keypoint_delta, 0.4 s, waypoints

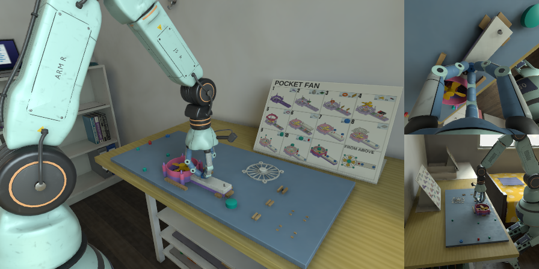R -20 384 658, 0 100 0, -61 0 -79, 13, tips 0 -15 147, 12 7 146, -13 7 146. Base. Camera 441, -2 37 93, 100 6 0

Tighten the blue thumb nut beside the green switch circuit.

R500500500505500506495500494t500496500i504502500m496502500 B500500500
